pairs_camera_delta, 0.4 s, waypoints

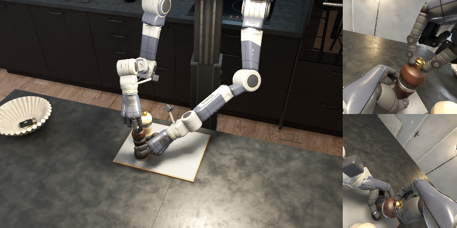R -133 51 1348, 3 75 66, 12 65 -75, 12, tips 14 33 124, 24 59 125, 6 59 125, -9 40 64, -21 39 58. L -127 130 1413, -73 21 65, 43 -60 67, 40, tips 16 -20 124, 23 -74 125, 6 -75 125, -10 -43 56, -22 -42 51. Base. Camera 2014, -3 -75 -66

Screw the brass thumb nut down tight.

R: position x=-1 y=-1 z=+0 rotation rx=+0.4 ry=+9.7 rz=+8.9 grip=-11 thumb thumb_x=+4 thumb_y=+33 thumb_z=-16 index index_x=-3 index_y=-16 index_z=-7 middle middle_x=-1 middle_y=-16 middle_z=-8 ring ring_x=+0 ring_y=+0 ring_z=-4 little little_x=+1 little_y=+1 little_z=-4 | L: position x=+0 y=+1 z=+1 rotation rx=+0.2 ry=+0.0 rz=+0.0 grip=-15 thumb thumb_x=+3 thumb_y=-33 thumb_z=-10 index index_x=-2 index_y=+18 index_z=-5 middle middle_x=-1 middle_y=+16 middle_z=-4 ring ring_x=+0 ring_y=+1 ring_z=+0 little little_x=+1 little_y=+1 little_z=+0 | base forward=+0 left=+0 turn_left=+0.0
